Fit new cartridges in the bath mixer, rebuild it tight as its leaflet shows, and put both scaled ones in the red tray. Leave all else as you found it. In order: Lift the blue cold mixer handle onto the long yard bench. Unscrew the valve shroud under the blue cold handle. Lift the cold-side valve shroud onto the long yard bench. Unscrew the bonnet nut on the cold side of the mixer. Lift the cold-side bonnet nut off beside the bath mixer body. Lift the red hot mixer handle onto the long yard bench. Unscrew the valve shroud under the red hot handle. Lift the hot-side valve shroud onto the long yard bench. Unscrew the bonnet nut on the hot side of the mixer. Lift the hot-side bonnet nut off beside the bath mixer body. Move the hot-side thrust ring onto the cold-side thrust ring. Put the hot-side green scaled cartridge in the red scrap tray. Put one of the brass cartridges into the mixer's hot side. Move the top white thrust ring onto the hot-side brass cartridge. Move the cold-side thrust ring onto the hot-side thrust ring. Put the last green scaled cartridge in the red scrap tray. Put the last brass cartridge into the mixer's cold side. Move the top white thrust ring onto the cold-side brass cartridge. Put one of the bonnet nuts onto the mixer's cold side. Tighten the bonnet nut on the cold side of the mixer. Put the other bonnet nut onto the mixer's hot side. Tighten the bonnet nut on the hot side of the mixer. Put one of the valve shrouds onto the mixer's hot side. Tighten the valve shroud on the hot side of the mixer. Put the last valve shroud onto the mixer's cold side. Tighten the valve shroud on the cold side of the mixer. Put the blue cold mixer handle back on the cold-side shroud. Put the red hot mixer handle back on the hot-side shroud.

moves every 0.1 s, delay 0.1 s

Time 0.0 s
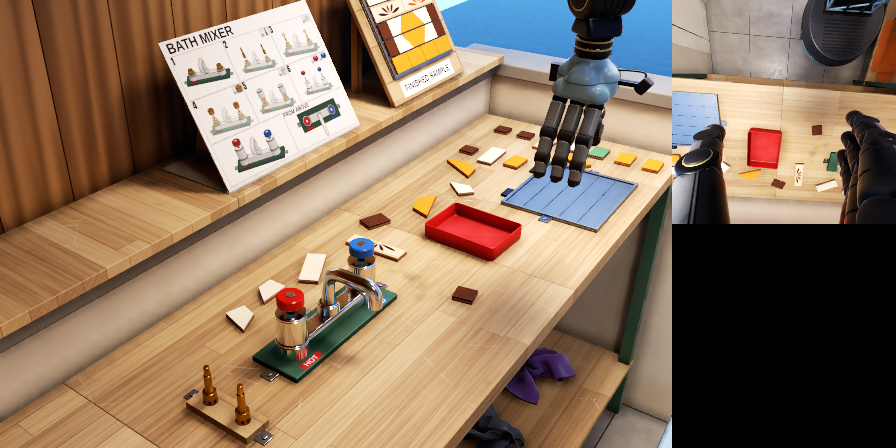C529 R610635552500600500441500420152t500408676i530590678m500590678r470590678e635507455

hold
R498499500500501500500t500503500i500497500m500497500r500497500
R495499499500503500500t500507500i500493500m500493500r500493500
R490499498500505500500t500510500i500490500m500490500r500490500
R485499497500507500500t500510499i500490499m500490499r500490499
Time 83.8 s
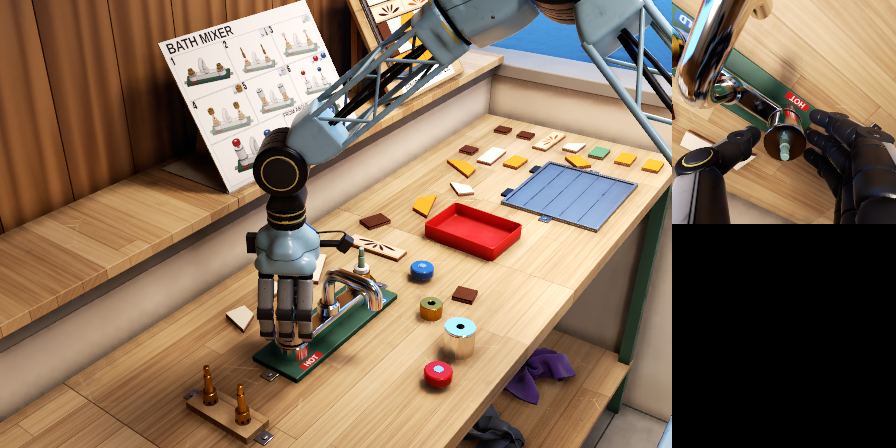C529 R484683501500600500482500402061t500457676i530541678m500541678r470540678e575543485

R500499500500550500500
R500500499500551500500
R500500500500551500500
R500500500500551500500
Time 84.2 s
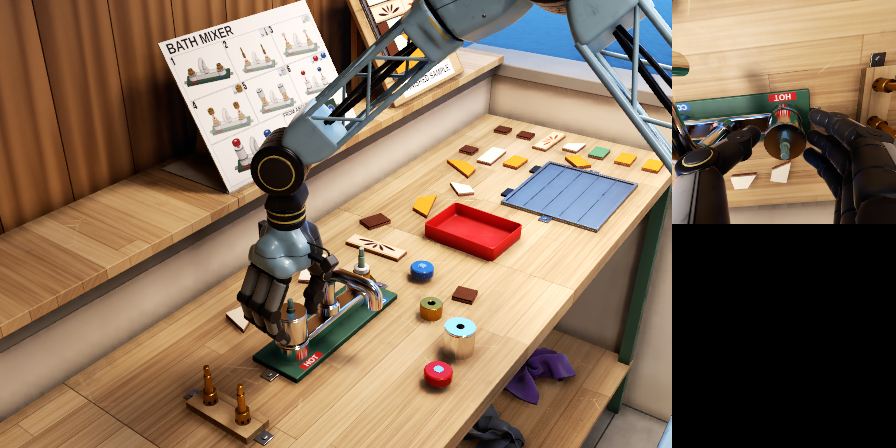C529 R484683501500600500421500439061t500457676i530541678m500541678r470540678e570539476

R500499500500551500500
R500499500500551500500
R500499500500551500500
R501500500500551500500
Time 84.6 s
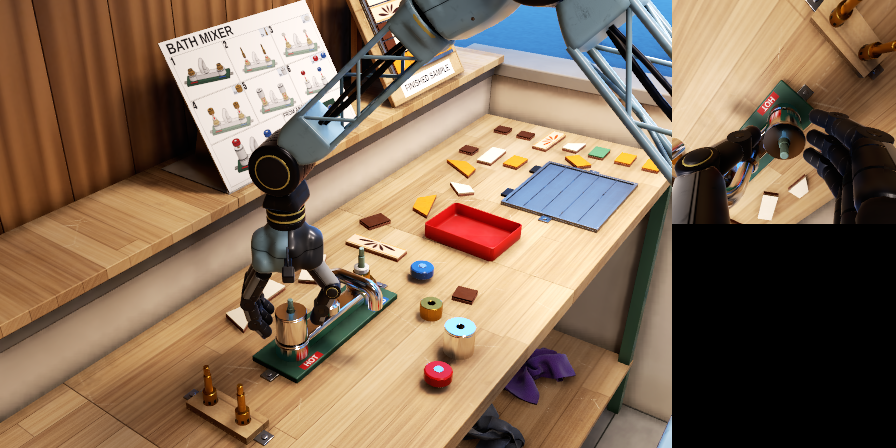C529 R484683501500600500400500508061t500457676i530541678m500541678r470540678e564536467

R500500500500551500500
R500500500500551500500
R500500500500551500500e489499483
R500500500500551500500
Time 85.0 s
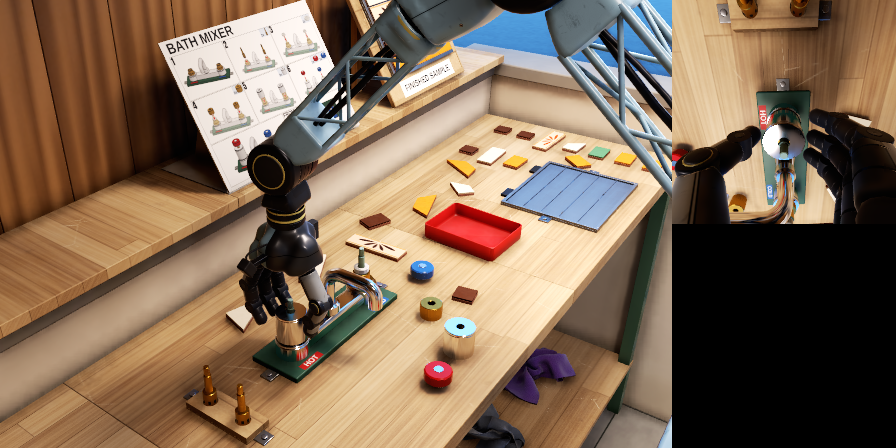C529 R484683501500600500433500574061t500457676i530541678m500541678r470540678e558535459

R500500500500551500500
R500500499500551500500
R500500499500551500500
R500500500500551500500
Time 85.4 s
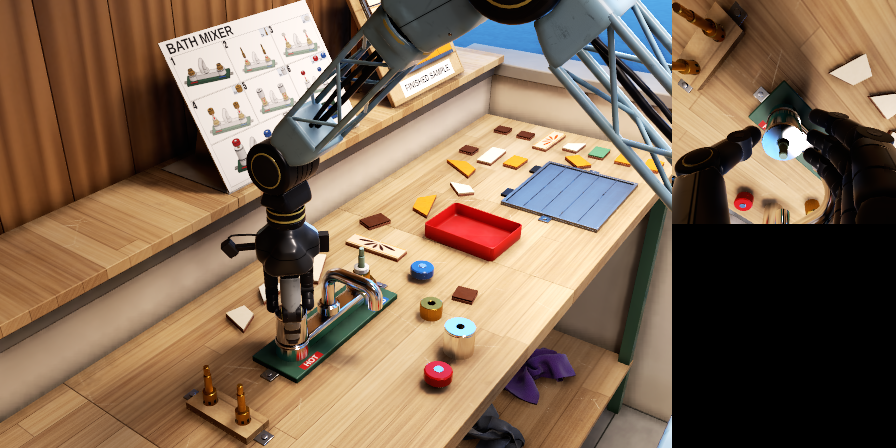C529 R484683501500600500510500599061t500457676i530541678m500541678r470540678e552535449

R500500500500551500500
R500500500500551500500
R500500500500551499500
R500500500500551499500
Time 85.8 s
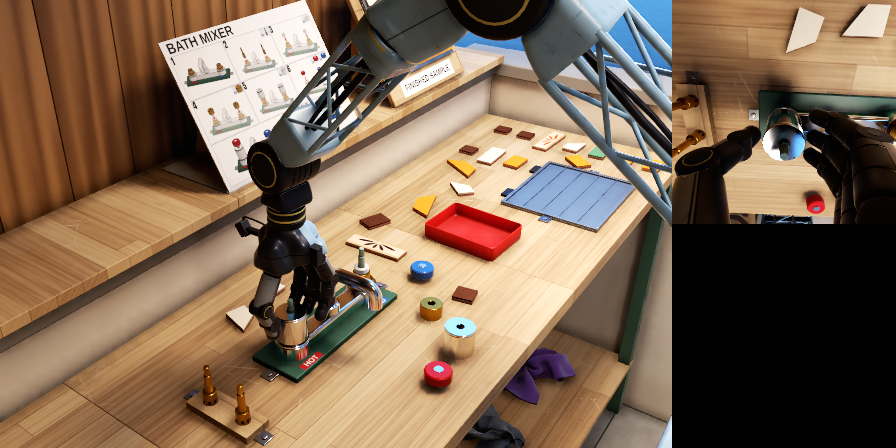C529 R484683501500600500569501573061t500457676i530541678m500541678r470540678e548536443

R500501500500551500500
R500500500500551500500
R501500500500551500500
R500500500500551499500t500502500i500497500m500498500r500498500
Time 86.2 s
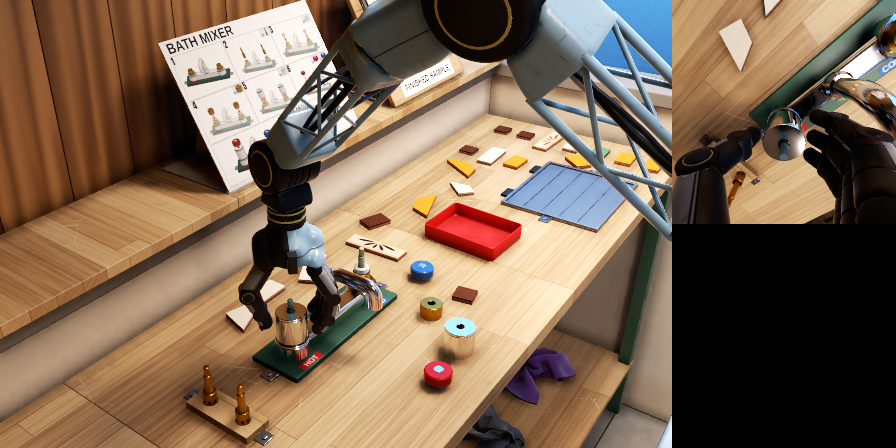C529 R484683501499600499600501497061t500457676i530541678m500541678r470540678e541539432

R500501500500550499500t500506500i500494500m500494500r500494500
R500500500500548499500t500509500i500491500m500491500r500491500
R500500500500535500500t500511500i500494500m500489500r500490500
Rt500505500i500494500m500495500r500495500
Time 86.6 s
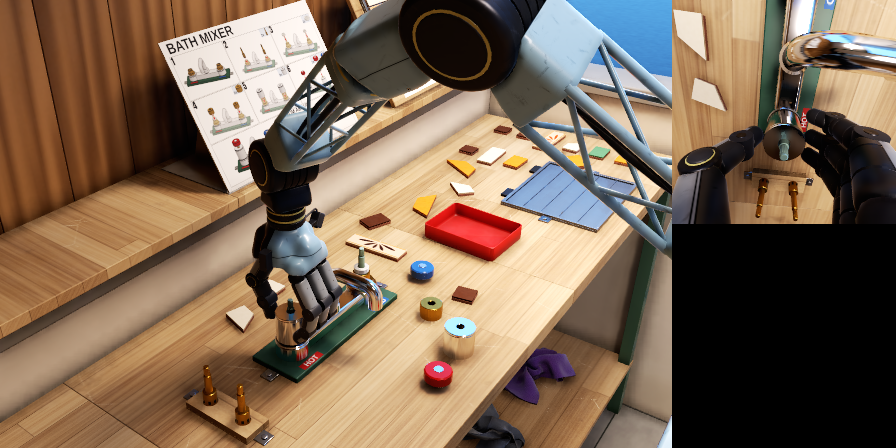C529 R484683501500600500579500439052t500461676i530536678m500536678r470535678e536542426

R500500500500503500500t500501500i500499500m500499500r500501500
Rt500509497i500495498m500494498r500498499
Rt500518494i500492497m500489497r500493498
R501500500501485500500t500523492i500490497m500486496r500490497
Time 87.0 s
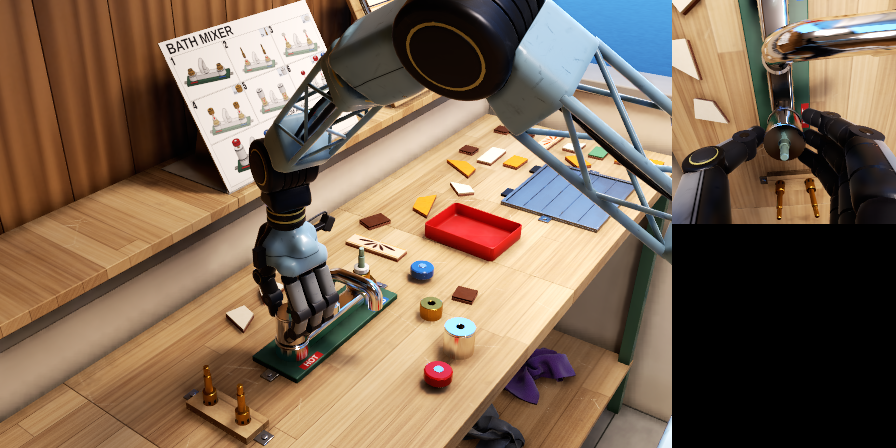C529 R484683501500600500570500428048t500464676i530529677m500535678r470530677e535543424

R501499499501466500500t500521493m500486497
R502499499500454500500t500521494i500495499m500484497r500495499
R502499499500449500500r500497500e516488523
R502499500500448500500m500483497
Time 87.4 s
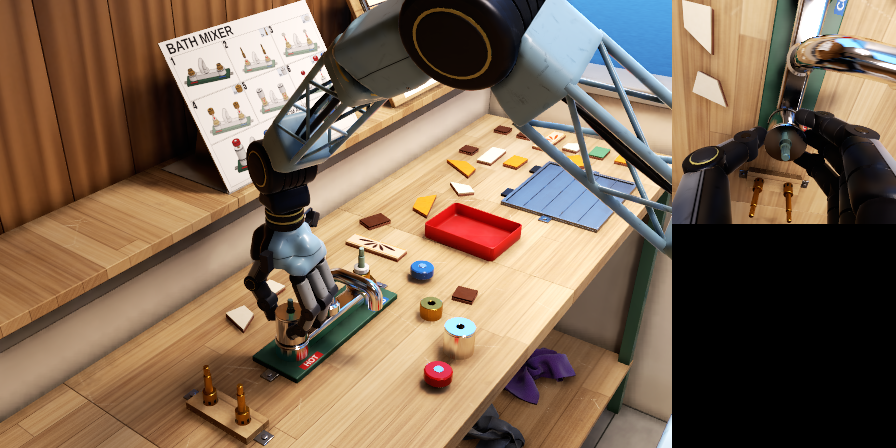C529 R484683501500600500595500469046t500466675i530521675m500536678r470521675e539540431

R502499500500448501500t500520494
R502499500500448501500t500519495i500499500m500484497r500499500
R503499500500447501500t500518495
R502499501500447500500t500517496i500500501r500499500
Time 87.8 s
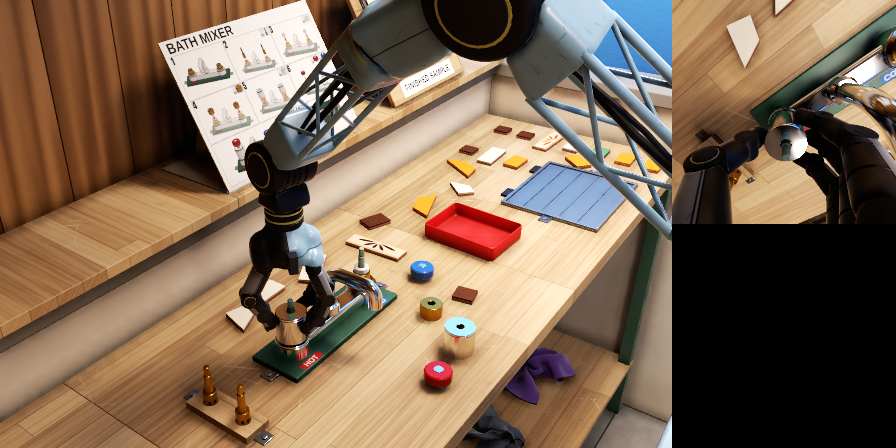C529 R484683501500600500594500533046t500467675i530521675m500536678r470521676e544537437

R502499501500448500500t500516496m500484497r500501500
R502499502500448501500i500501500m500485497
R502499502499448501500t500515496
R502499502500448500500t500514496i500501500m500486497
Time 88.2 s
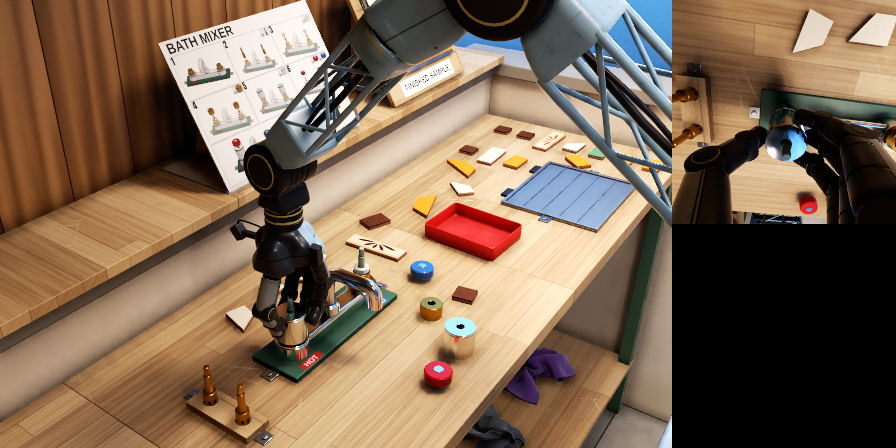C529 R484683500501600500547499588046t500467676i530521676m500536678r470522676e549535445

R501499503500448500500t500513496r500501500
R501499503500447501500
R501499503499447501500
R500499503500448500500
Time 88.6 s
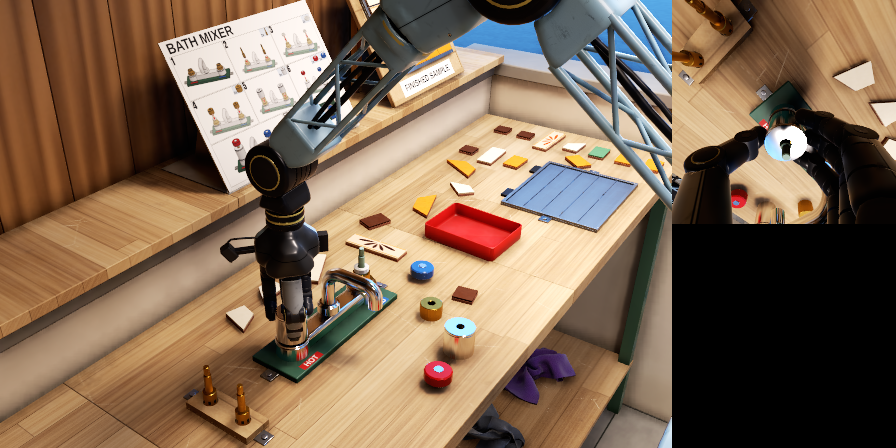C529 R484683500500600500474500597046t500466676i530522676m500536678r470523676e555535453

R500499502500448500500t500515496
R500499502500448500500e516503525
R499499502500448500500
R499499502500448500500
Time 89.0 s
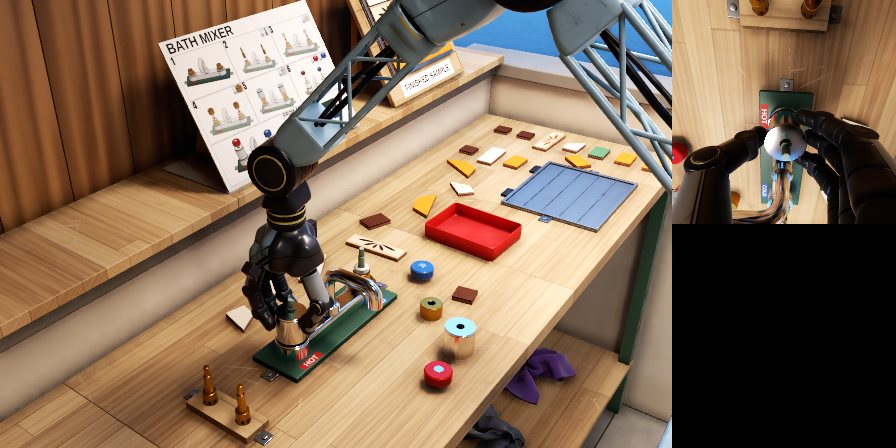C529 R485683500501600500416500554046t500466676i530522676m500536678r470523676e561535462

R499499502500447500500
R499499501499447500500
R499499501499448500500
R499499501500448500500
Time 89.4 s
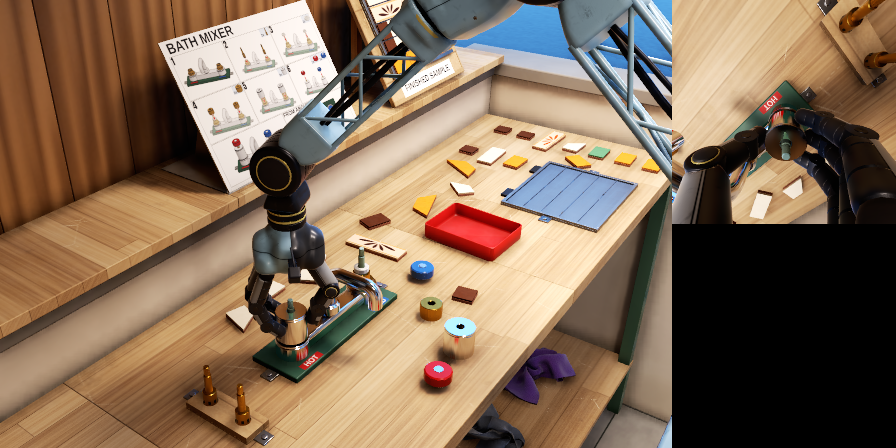C529 R485683501500600500402500482046t500466676i530522676m500536678r470523676e566537471

R499499500500447500500
R499499500500448500500
R499499499500449500500
R499498499500450500500
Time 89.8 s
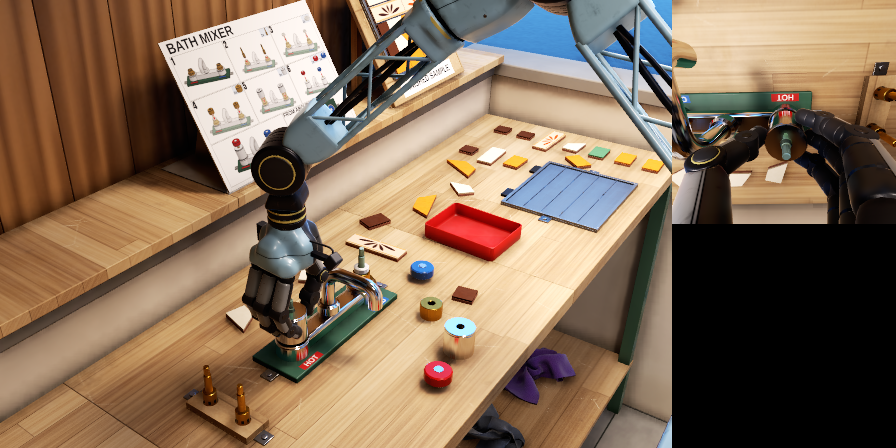C529 R485683501500600500440500420046t500467676i530522676m500537678r470523676e572540479

R499499499500450500500t500513496
R500499499500450500500e514512521
R500499499500450500500
R501499499500451500500
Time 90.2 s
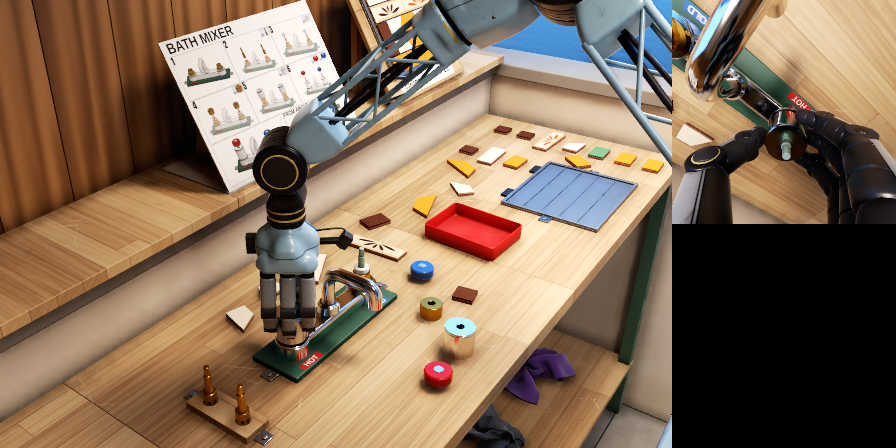C529 R484683501500600500508500400046t500466676i530522676m500536678r470523676e577545488

R501499498500452500500m500487497
R501498498501452500500t500506499m500494499
R502499499500452500500t500501500m500501500e512514518
R502499499500456500500t500499500i500501500r500501500
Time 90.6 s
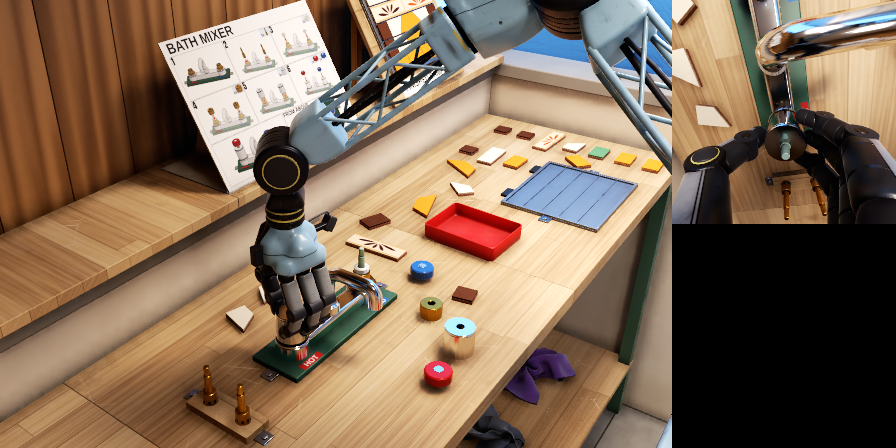C529 R484683501500600500570500429047t500466676i530522676m500536678r470523676e581550495

R501499500500472500500m500502500
R501499499500489500500i500502500m500502500r500502500
Rt500500499i500503500m500503500r500503500
Rt500496499i500507500m500505500r500507500
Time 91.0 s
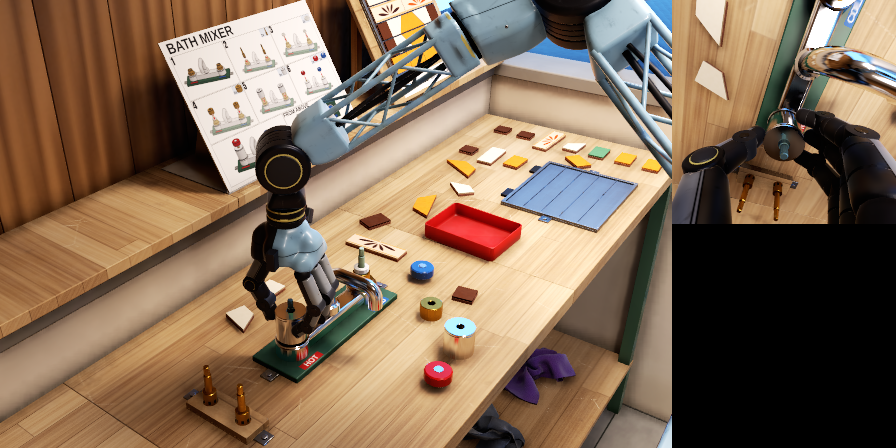C529 R484682501500600500593500464051t500463676i530523676m500538678r470524676e584554499

Rt500493499i500514501m500507499r500513501
Rt500492500i500513502m500505500r500513502
Rt500496500i500510502m500502500
R500500500500504500500t500500501i500505501m500499500r500505501
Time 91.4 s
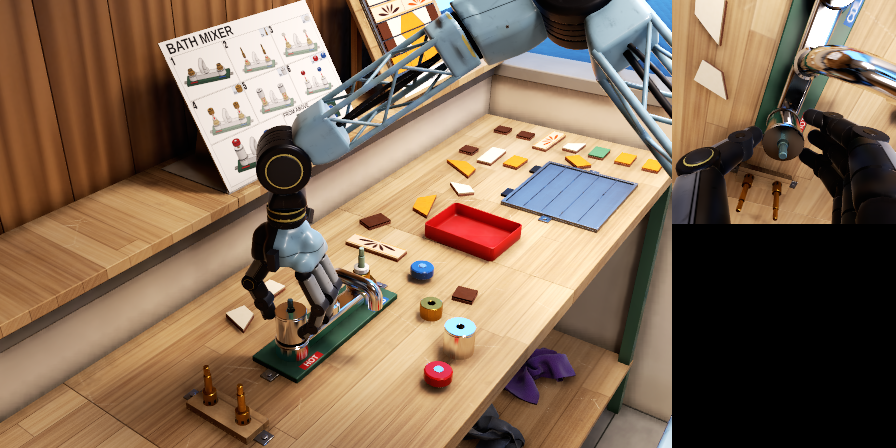C529 R485682501500600500593500464063t500457675i530535677m500544678r470535677e584554499

R499500500500520500500t500501500m500497500
R499500500500537500500m500497500
R500499500500546500500m500497500e492486485
R500499499500548500500
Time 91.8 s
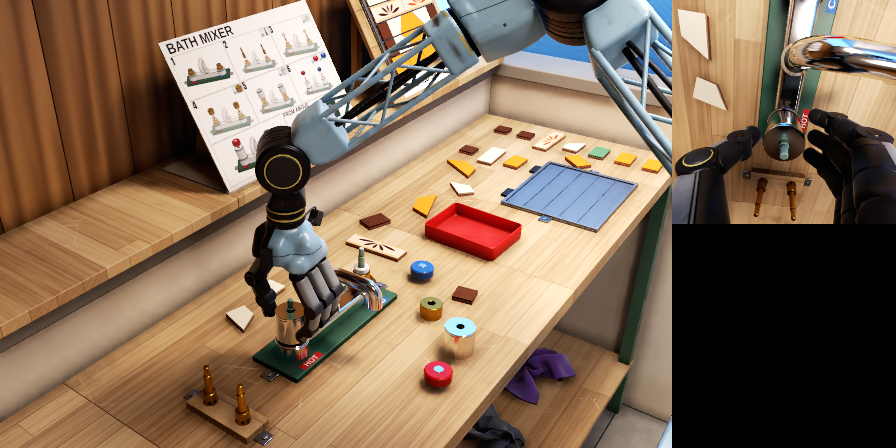C529 R484683501500600500580500440062t500457676i530540678m500542678r470540678e582552497

R501500500500548500500m500499500
R500500499500548500500
R500499500500549500500
R500499500500549500500
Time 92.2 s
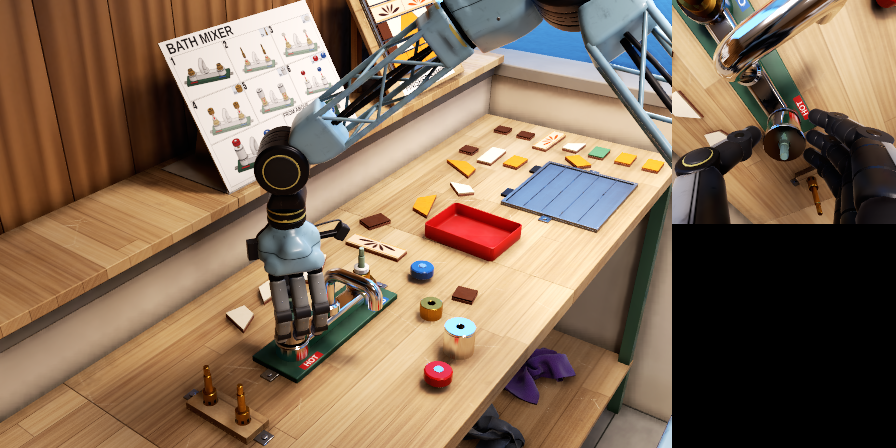C529 R484683501500600500523500403060t500457676i530540678m500541678r470540678e578546489

R500500500500549500500e490490482
R500500500500549500500
R500500501500550500500
R500499500500550500500
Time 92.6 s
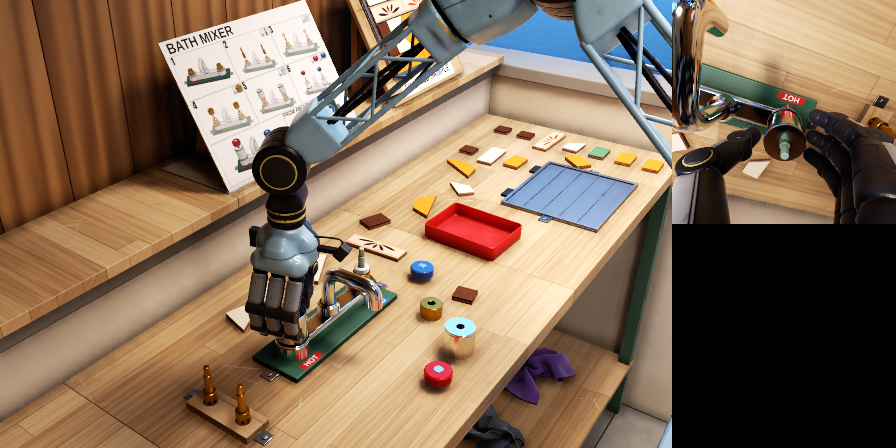C529 R484683501500600500453500412060t500457676i530540678m500541678r470540678e573541481

R500500499500551500500
R500499500500551500500
R500500500500551500500
R500500500500551500500
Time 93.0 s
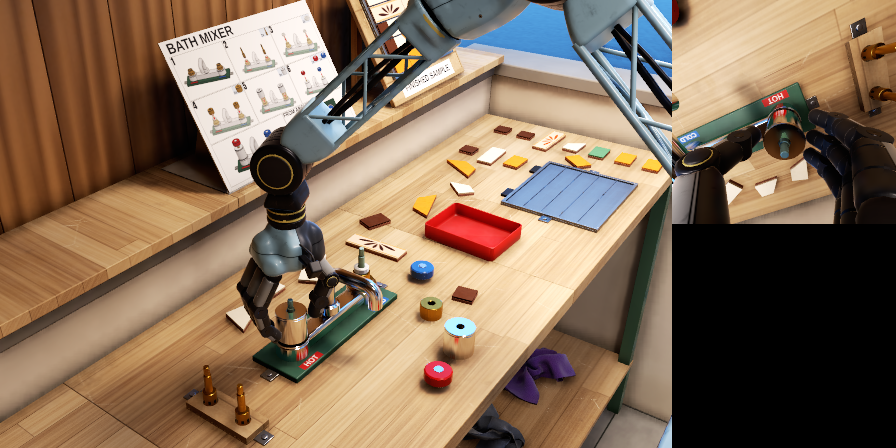C529 R484683501500600500406500466060t500457676i530540678m500541678r470540678e568537472

R500500499500551500500
R500499499500551500500
R500500500500551500500
R500500500500551500500e489498484
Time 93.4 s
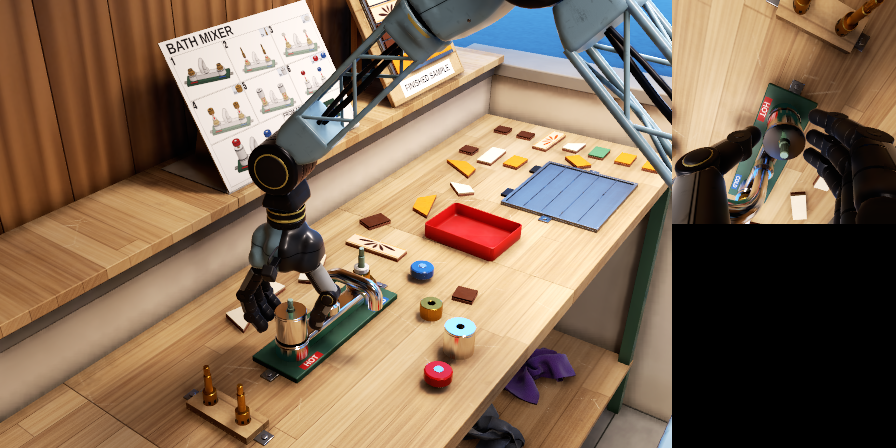C529 R484683501500600500408500539060t500457676i530540678m500541678r470540678e562535464

R500500500500551500500
R500499501500551500500
R500499500500551500500
R500500499500551500500
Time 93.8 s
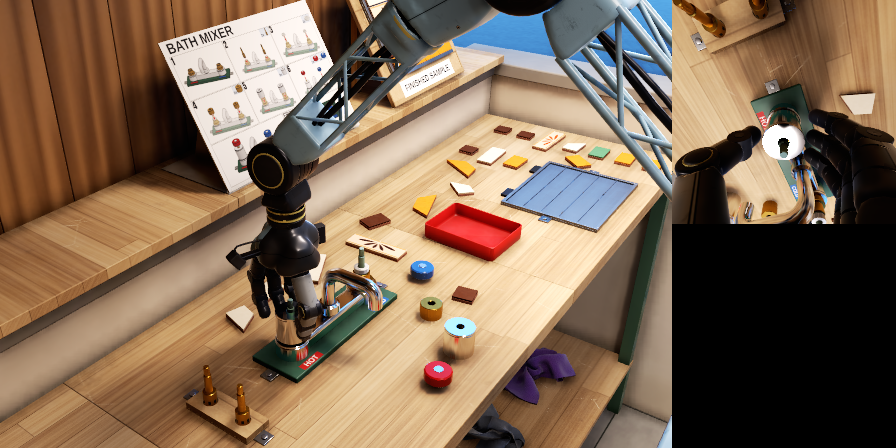C529 R484683501500600500459500591060t500457676i530540678m500541678r470540678e557535456

R500500500500551500500
R500500500500551500500
R500500500500551500500
R500500500500551500500
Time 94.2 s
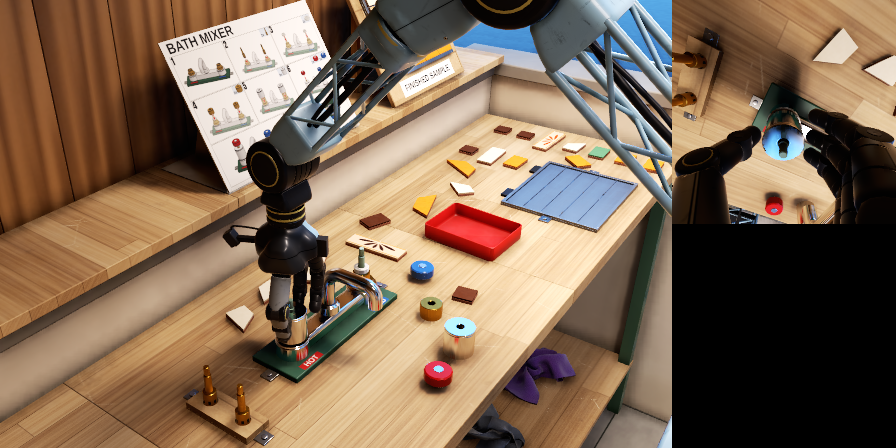C529 R484682501500600500532500595060t500457676i530540678m500541678r470540678e551535448

R500500500500551500500
R500501500500551500500
R501501500500551499500
R501500500500551499500
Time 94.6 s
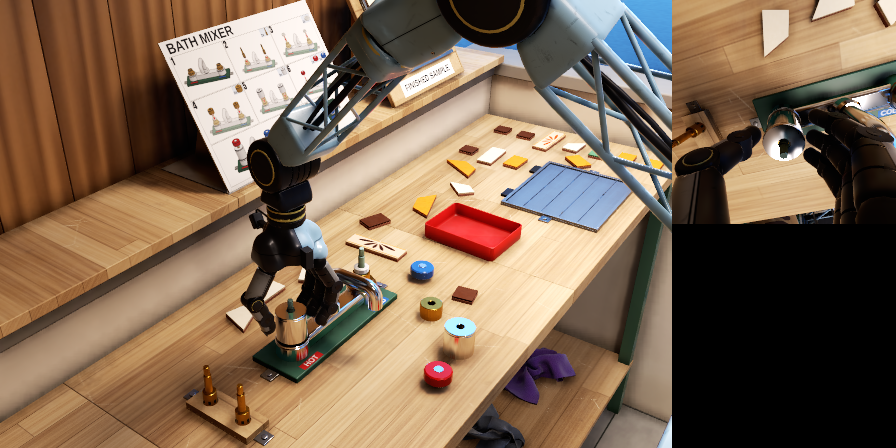C529 R484682501499600500588501548060t500457676i530540678m500541678r470540678e546536439

R500500500500551500500
R500500499500551500500t500501500i500499500m500498500r500499500
R500500500500550499500t500505500i500495500m500495500r500495500
R500500500500549499500t500508500i500492500m500492500r500492500
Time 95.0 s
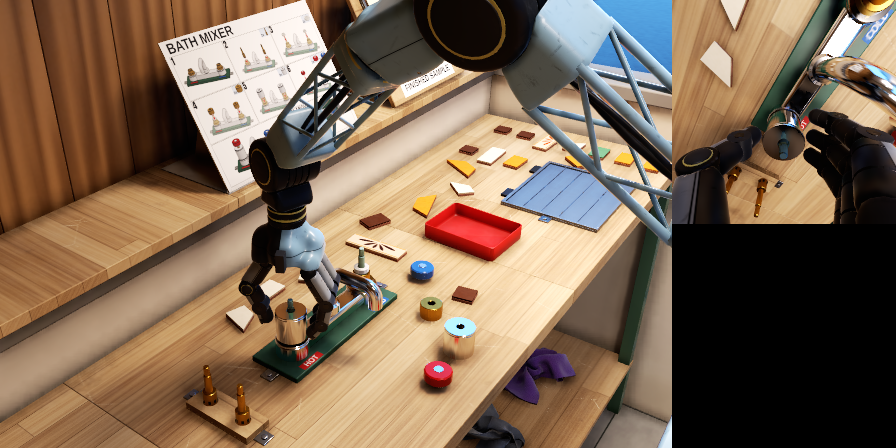C529 R484682501500600500597500475060t500457676i530540678m500540678r470540678e540539431

R500500500500540500500t500511500i500489500m500490500r500490500
R501501501501521500500t500502500i500499500m500498500r500499500
R500500501500506500500t500508498i500498499m500495498r500498499
Rt500516495i500495498m500491497r500495498
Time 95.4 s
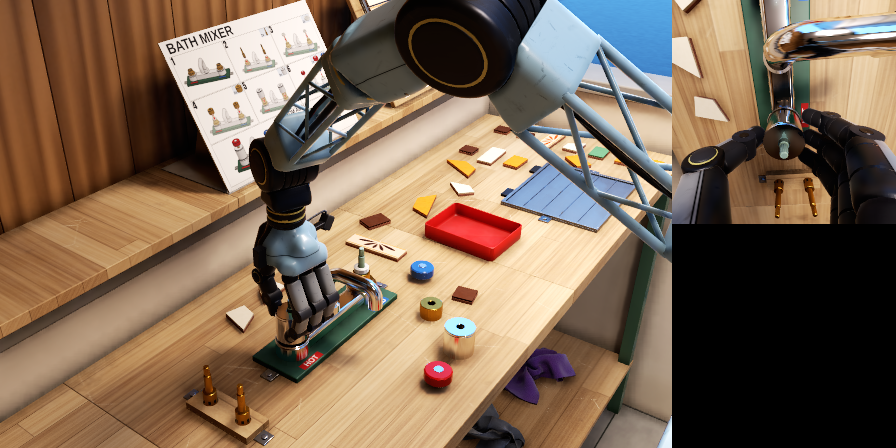C529 R484682501500600500570500429049t500463676i530531678m500535679r470532678e536543424

Rt500521494i500491498m500488497r500492498
R501500499500491500500t500519494i500493498m500487497
R501499499501472500500t500520494i500493499m500483497r500493499
R502499499501456500500t500520494i500495499m500482496r500494499
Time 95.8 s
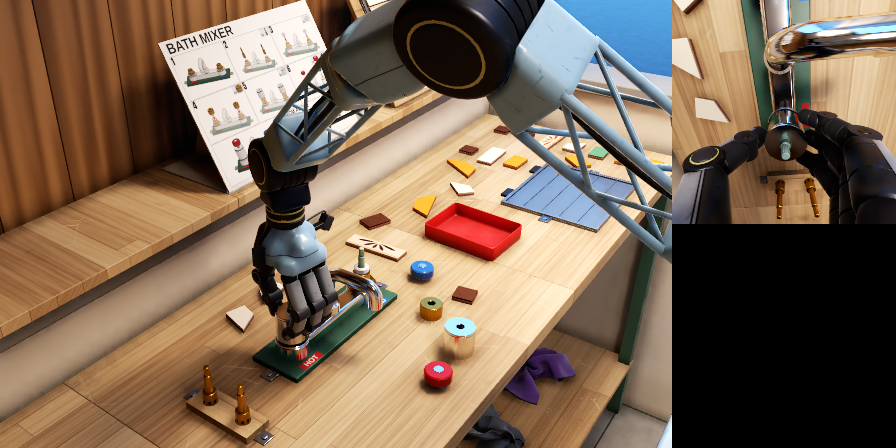C529 R484683501500600500572500431046t500466675i530525676m500536678r470526676e536543425

R502499499500449500500t500521494
R502499500500448500500i500498500m500481496
R502499500500448500500t500520494e517489524
R502499500500448501500t500519495i500499500r500499500
